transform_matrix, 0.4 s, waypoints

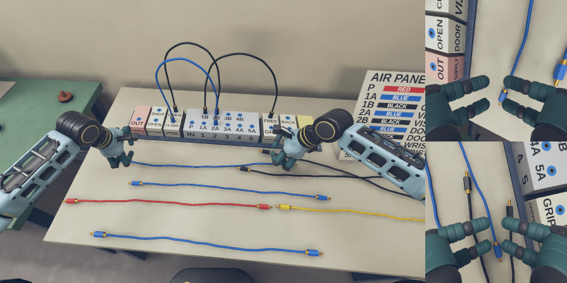R 491 -204 64, 22 35 -91, 95 -30 11, 13, tips 19 -14 109, 19 14 109, -19 14 109, -19 -14 109. L 505 279 64, 34 -12 -93, -94 -10 -33, 16, tips 19 16 109, 19 -16 109, -19 -16 109, -19 16 109. Base. Head 0 54. Camera 126 0 643, 58 0 -81, 0 -100 0
right matrix: 0.229 0.949 0.218 0.491 0.889 -0.295 0.351 -0.204 0.397 0.113 -0.911 0.064; gripper: 0.013; thumb: 0.019 -0.014 0.109; index: 0.019 0.014 0.109; middle: -0.019 0.014 0.109; ring: -0.019 -0.014 0.109
left matrix: 0.055 -0.938 0.341 0.505 -0.987 -0.103 -0.125 0.279 0.152 -0.330 -0.932 0.064; gripper: 0.016; thumb: 0.019 0.016 0.109; index: 0.019 -0.016 0.109; middle: -0.019 -0.016 0.109; ring: -0.019 0.016 0.109
base: 0.000 0.000 0.000
head: 0.001 0.949

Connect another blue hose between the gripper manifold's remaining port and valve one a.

right matrix: 0.115 0.993 0.029 0.484 0.992 -0.116 0.040 -0.221 0.043 0.025 -0.999 0.048; thumb: 0.019 -0.015 0.110; index: 0.019 0.015 0.110; middle: -0.019 0.015 0.109; ring: -0.019 -0.014 0.110
left matrix: -0.177 -0.984 0.029 0.498 -0.984 0.176 -0.041 0.293 0.036 -0.036 -0.999 0.049; gripper: 0.015
